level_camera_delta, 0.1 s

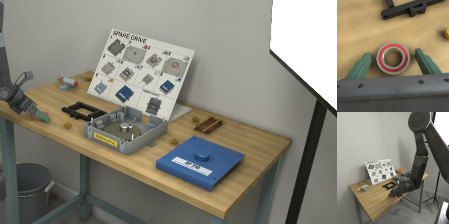R -410 700 1450, 53 70 47, 66 0 -75, 85. Base. Camera 716, 4 41 91, 100 -9 0

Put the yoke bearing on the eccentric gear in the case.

R500499500500500500460
